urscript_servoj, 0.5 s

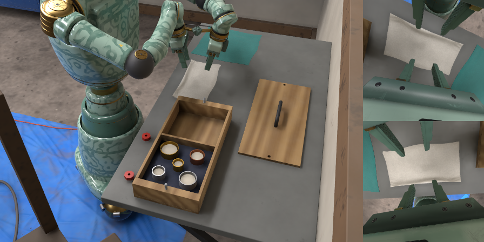R joints 81 5 -85 110 103 -120 125, 383 57 90, 22 7 -97, 29 -96 0, 45. L joints 72 20 -62 88 133 -141 -46, 470 85 89, -23 -6 -97, -29 96 1, 45. Torso joints 313. Base. Camera 951 -1083 952, -34 65 -68, 89 45 -1
servoj([1.4198, 0.0947, -1.4835, 1.9154, 1.8011, -2.0978, 2.1808]) # right
rq_move(152) # right
servoj([1.2612, 0.3454, -1.0884, 1.5352, 2.3149, -2.4563, -0.8021]) # left
rq_move(152) # left
set_torso([0.313])
set_base([0.000, 0.000, 0.0000])

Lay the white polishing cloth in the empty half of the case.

servoj([1.4460, 0.0631, -1.5057, 1.8779, 1.7928, -2.0932, 2.3002]) # right
servoj([1.2892, 0.3228, -1.1205, 1.5010, 2.3403, -2.4634, -0.9000]) # left
set_base([0.000, 0.000, -0.0004])
